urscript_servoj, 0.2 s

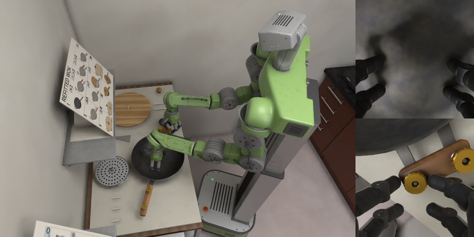R joints -21 -17 78 37 42 -121 82, 473 -48 102, 0 1 -100, 94 -33 0, 29, tips 18 -23 147, 18 22 147, -18 21 146, -18 -22 146. L joints -4 -19 79 25 32 -102 133, 489 166 31, 0 0 -100, 13 -99 0, 70, tips 18 43 147, 18 -43 146, -18 -43 146, -18 43 147. Torso joints 790. Base. Camera 200 825 1327, 16 -61 -78, -96 -29 2
servoj([-0.3604, -0.3054, 1.3662, 0.6531, 0.7347, -2.1203, 1.4276]) # right
rq_move(196) # right
set_thumb([0.018, -0.023, 0.147]) # right
set_index([0.018, 0.022, 0.147]) # right
set_middle([-0.018, 0.021, 0.146]) # right
set_ring([-0.018, -0.022, 0.146]) # right
servoj([-0.0742, -0.3282, 1.3781, 0.4318, 0.5570, -1.7847, 2.3268]) # left
rq_move(114) # left
set_thumb([0.018, 0.043, 0.147]) # left
set_index([0.018, -0.043, 0.146]) # left
set_middle([-0.018, -0.043, 0.146]) # left
set_ring([-0.018, 0.043, 0.147]) # left
set_torso([0.790])
set_base([0.000, 0.000, 0.0000])

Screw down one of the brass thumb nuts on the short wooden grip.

servoj([-0.3499, -0.2450, 1.2917, 0.6852, 0.7552, -2.1539, 0.9750]) # right
rq_move(197) # right
set_thumb([0.019, -0.023, 0.147]) # right
set_middle([-0.018, 0.022, 0.147]) # right
servoj([-0.0766, -0.3260, 1.3500, 0.4326, 0.5379, -1.7527, 2.3180]) # left
rq_move(116) # left
set_index([0.018, -0.042, 0.147]) # left
set_middle([-0.018, -0.047, 0.147]) # left
set_ring([-0.018, 0.048, 0.148]) # left
set_torso([0.789])
set_base([0.000, 0.000, -0.0001])
